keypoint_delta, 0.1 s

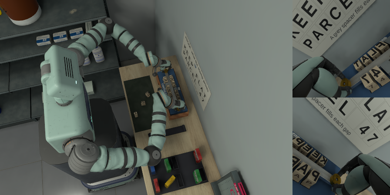R 133 1234 555, 6 100 1, 100 -7 4, 9, tips 11 23 104, 14 53 105, 5 36 57. L 71 1233 812, 7 100 3, -91 7 -40, 11, tips 12 -22 104, 13 -54 105, 5 -37 56. Base. Camera 1321, -4 89 45, 100 4 0

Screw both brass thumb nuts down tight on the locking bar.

R500500505510499498489500484t504516496i501487496m500500498 L500500500509499505490501496t501493499i501507498m500499498 B500500500
